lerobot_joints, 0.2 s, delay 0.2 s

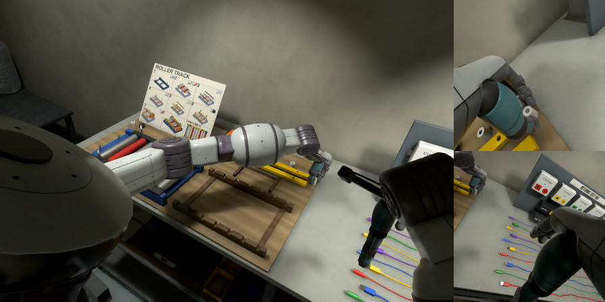R joints 105 59 -45 126 -111 102 -126, 635 -256 320, 0 0 -100, 100 0 0, 119, tips 21 -14 152, 30 130 154, 6 130 155. L joints 104 17 -69 56 47 -64 39, 1026 66 38, 1 0 -100, -100 2 -1, 22, tips 22 -37 153, 30 -79 155, 6 -80 154. Torso joints 413. Base. Camera 128 -288 795, 59 55 -59, 72 -70 6
{"right_j1.pos": 104.6, "right_j2.pos": 59.4, "right_j3.pos": -45.0, "right_j4.pos": 125.7, "right_j5.pos": -110.7, "right_j6.pos": 101.6, "right_j7.pos": -125.8, "right_grip.pos": 100, "right_thumb_x.pos": 21.3, "right_thumb_y.pos": -13.6, "right_thumb_z.pos": 151.9, "right_index_x.pos": 29.9, "right_index_y.pos": 129.6, "right_index_z.pos": 153.6, "right_middle_x.pos": 5.8, "right_middle_y.pos": 130.2, "right_middle_z.pos": 154.5, "left_j1.pos": 103.6, "left_j2.pos": 17.0, "left_j3.pos": -69.4, "left_j4.pos": 56.0, "left_j5.pos": 46.6, "left_j6.pos": -63.8, "left_j7.pos": 38.7, "left_grip.pos": 19, "left_thumb_x.pos": 21.6, "left_thumb_y.pos": -36.8, "left_thumb_z.pos": 153.3, "left_index_x.pos": 29.7, "left_index_y.pos": -78.7, "left_index_z.pos": 155.0, "left_middle_x.pos": 6.3, "left_middle_y.pos": -79.9, "left_middle_z.pos": 154.2, "t1.pos": 412.6, "forward.pos": 0.0, "left.pos": 0.0, "turn_left.pos": 0.0}

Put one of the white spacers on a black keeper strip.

{"right_j1.pos": 104.6, "right_j2.pos": 59.4, "right_j3.pos": -45.1, "right_j4.pos": 125.6, "right_j5.pos": -110.7, "right_j6.pos": 101.6, "right_j7.pos": -125.8, "right_grip.pos": 100, "right_thumb_x.pos": 21.2, "right_thumb_y.pos": -13.5, "right_thumb_z.pos": 151.9, "right_index_x.pos": 30.0, "right_index_y.pos": 129.5, "right_index_z.pos": 153.6, "right_middle_x.pos": 5.7, "right_middle_y.pos": 130.2, "right_middle_z.pos": 154.5, "left_j1.pos": 103.2, "left_j2.pos": 16.9, "left_j3.pos": -69.4, "left_j4.pos": 55.8, "left_j5.pos": 46.4, "left_j6.pos": -63.4, "left_j7.pos": 38.7, "left_grip.pos": 5, "left_thumb_x.pos": 21.6, "left_thumb_y.pos": -45.2, "left_thumb_z.pos": 153.4, "left_index_x.pos": 29.7, "left_index_y.pos": -68.2, "left_index_z.pos": 155.1, "left_middle_x.pos": 5.7, "left_middle_y.pos": -72.9, "left_middle_z.pos": 154.7, "t1.pos": 412.6, "forward.pos": -0.1, "left.pos": 0.1, "turn_left.pos": 0.0}
